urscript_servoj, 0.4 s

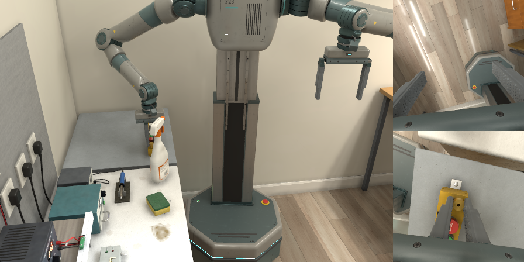R joints -35 61 -22 126 28 -65 34, 189 -407 65, 2 -1 -100, 24 -97 2, 21. L joints 74 57 -66 122 88 -103 63, 501 304 443, 0 0 -100, 0 -100 0, 128. Torso joints 930. Base. Camera 1694 -130 948, -88 -4 -48, -4 100 -1
servoj([-0.6159, 1.0657, -0.3883, 2.2043, 0.4805, -1.1362, 0.5899]) # right
rq_move(214) # right
servoj([1.2925, 0.9968, -1.1575, 2.1347, 1.5380, -1.7994, 1.1030]) # left
rq_move(0) # left
set_torso([0.930])
set_base([0.000, 0.000, 0.0000])

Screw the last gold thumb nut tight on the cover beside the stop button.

servoj([-0.7321, 0.7916, -0.0736, 2.2055, 0.4928, -1.2870, 1.2527]) # right
rq_move(225) # right
servoj([1.2918, 0.9969, -1.1580, 2.1348, 1.5366, -1.7989, 1.1028]) # left
set_base([0.000, 0.000, -0.0002])
